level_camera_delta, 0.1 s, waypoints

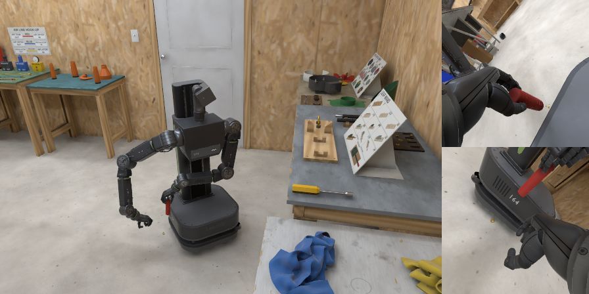R -521 1357 1657, 1 100 -1, 90 0 44, 18, tips 14 18 90, 14 61 91, 5 37 62, -8 34 56, -18 33 50. L -387 1251 1777, -9 99 -5, 100 10 3, 22, tips 13 -19 105, 20 -54 105, 5 -53 105, -8 -36 47, -18 -35 43. Base. Camera 1595, -1 43 90, 100 3 0

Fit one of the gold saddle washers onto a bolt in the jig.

R499499500501499501501t500500500i500500500m499500500r500500498l500500500 L497500499501499500486t502481495i498510497m500508497r500500500l501501501 B500500500
